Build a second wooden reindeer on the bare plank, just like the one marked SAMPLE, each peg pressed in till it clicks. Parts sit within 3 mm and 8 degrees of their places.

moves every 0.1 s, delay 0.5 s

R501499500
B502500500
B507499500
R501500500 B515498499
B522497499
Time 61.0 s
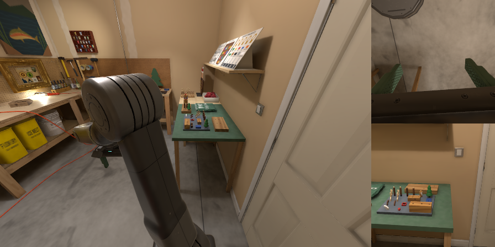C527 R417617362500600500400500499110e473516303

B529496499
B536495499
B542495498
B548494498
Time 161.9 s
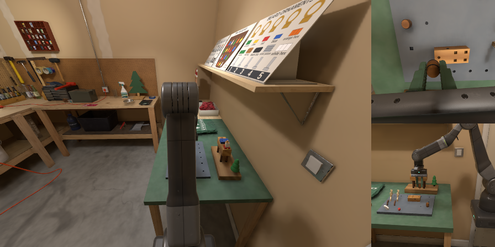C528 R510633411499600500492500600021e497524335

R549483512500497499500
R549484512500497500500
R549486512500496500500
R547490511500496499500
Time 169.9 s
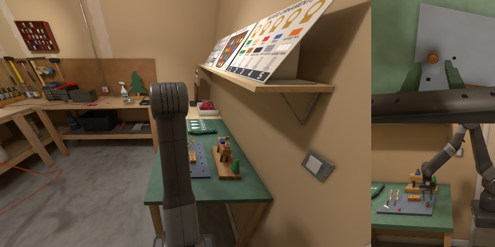C527 R492653395500600500473500596040e488524334

R500513499
R500508499
R500503498
hold
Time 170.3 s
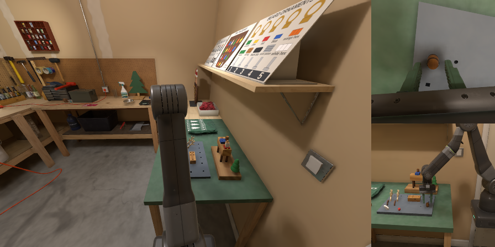C528 R492660394499600500473500596040e487527339

hold
R501499500500500500460
hold
hold
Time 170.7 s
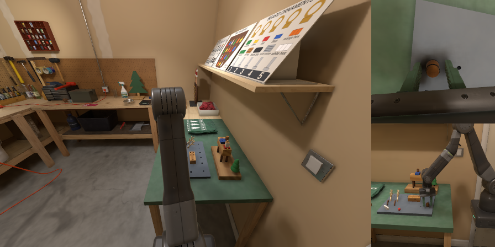C528 R492664394499600500473500596040e486529342

hold
hold
hold
hold
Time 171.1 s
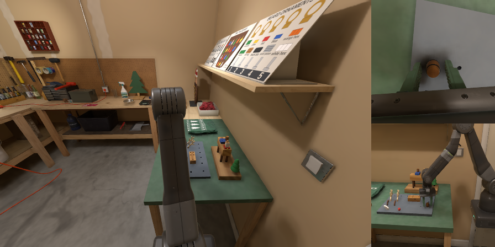C528 R492664395499600500473500596040e486529342

hold
R500494498
R501486499
R509476503
R518470508500501500500
R529467513
R538467516
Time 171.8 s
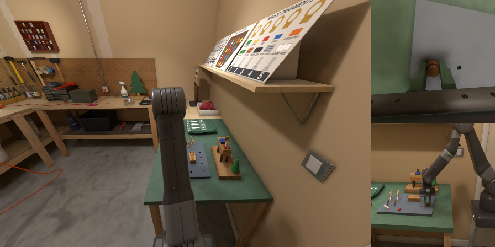C528 R492664395499600500473500596021e486529343

R542468518
R543470519
R543472519500501499500
R543473519
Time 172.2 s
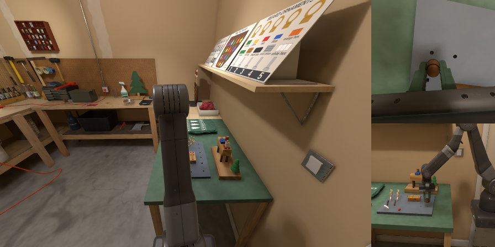C527 R496655396499600500473499596021e489525337

R543473519
R544473519
R544473519
R544473519500501500500
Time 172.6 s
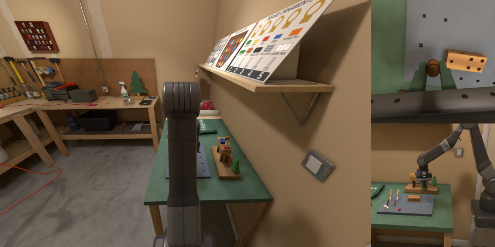C528 R513641404499600500473500596021e498523334

R544474519
R543476520
R542480519
R538486516
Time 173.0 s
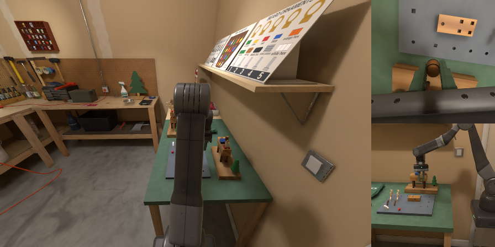C528 R532629413499600500474500597021e505525337

R526495511
R514503506
R505503502
hold
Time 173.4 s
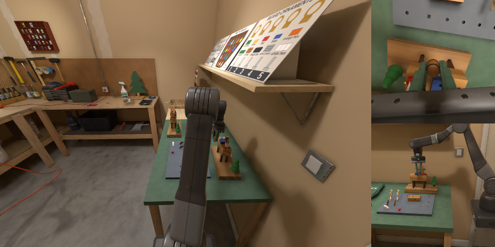C528 R552618421499600500475500597021e514530343

hold
hold
R499500499
hold
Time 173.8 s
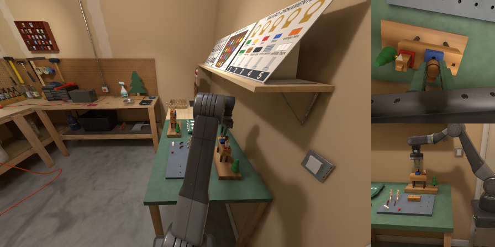C528 R564616427499600500475500597021e520535348

R498500499
hold
R498499498
hold
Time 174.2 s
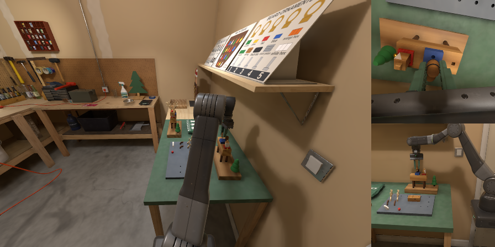C528 R565616427499600500475500597021e520536349

hold
hold
R499502499500501500500
R499505499
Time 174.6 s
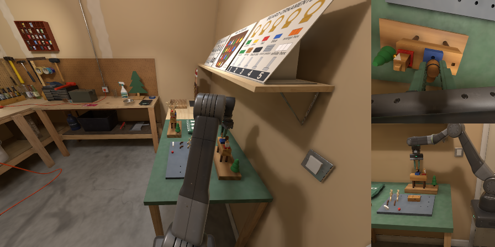C528 R564616427499600500475500597021e520536349

R499508499
R499509499
R499508499
R500506499
R500506499
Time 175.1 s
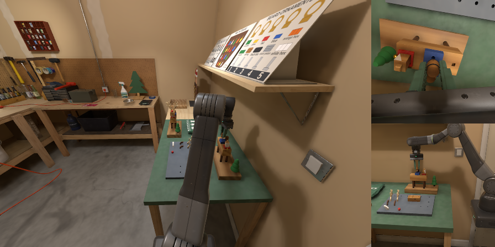C528 R564616427499600500476500597021e520535349

R499506499
R499506499
R499506499
R499509499
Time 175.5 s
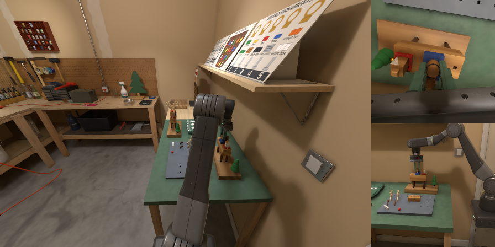C528 R564621427499600500476500597021e520536350

R499511499
hold
hold
R499504499
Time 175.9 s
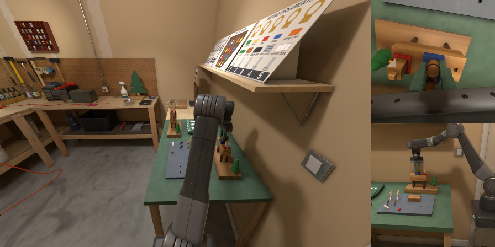C527 R564623427500600500476500597021e521537350

R499500499499501500510
R499499499
hold
hold
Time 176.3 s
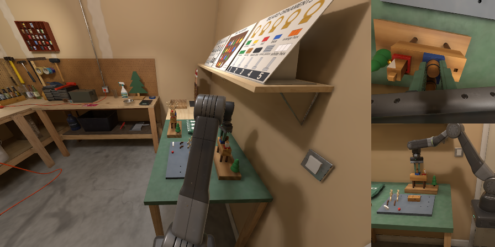C527 R565623428500600501476499597021e521537351

hold
R499498498
hold
hold
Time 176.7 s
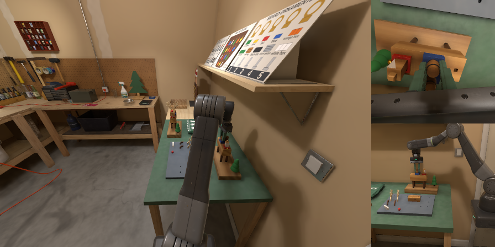C528 R564623427500600500477500597022e520537350

hold
hold
R500499499
R500498499
hold
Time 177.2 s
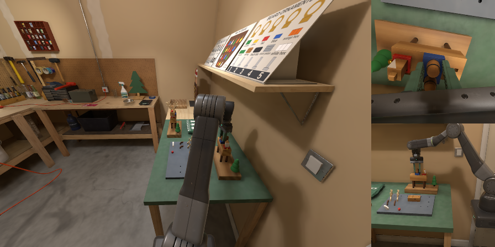C528 R564623427500600500477500597031e520537350

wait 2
R499493499
R498484499500499500500
R495472500500498500500
R490463503500496500500
R476468508500490500500
R461479513499484500500
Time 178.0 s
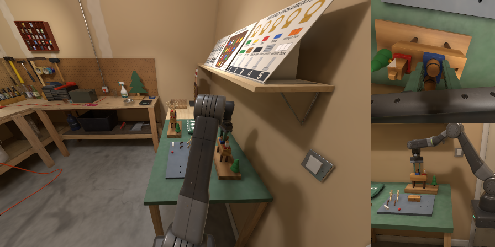C528 R564622427500600500477500597031e520537350

R453496517499481500500
R452510517499480500500
R453520516499480500500
R454523516499480501500
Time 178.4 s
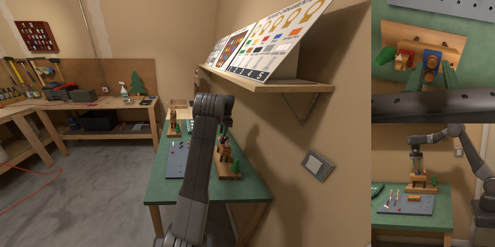C528 R562612428499600500474500596031e519535348

R455525516499481501500
R455525516499481501500
R455525515499481501500
R456525516499480501500
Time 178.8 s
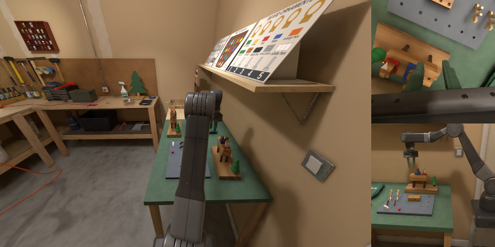C528 R544609435500600498449502586031e511535351

R456525516499480501500
R456526515499481501500
R456525515499481501500
R456525516499481502500
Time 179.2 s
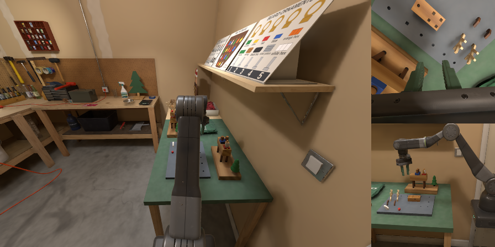C528 R524620443500600496426503567031e502540357

R456526516500480502500
R457526515500481502500
R460524514499482501500
R466523512499485501500
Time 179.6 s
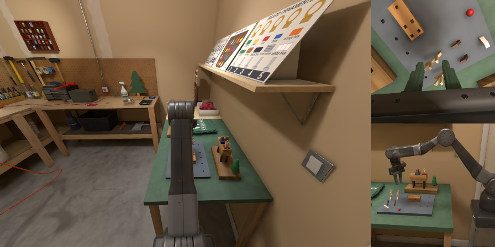C528 R505631450500600494409503542031e493548365

R476518508500491501500
R487511504
R496504501
hold
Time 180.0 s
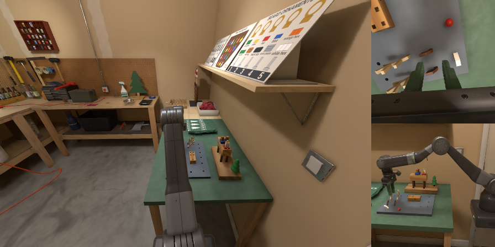C528 R484644459500600492400501510031e481562375

R500499499
hold
hold
hold
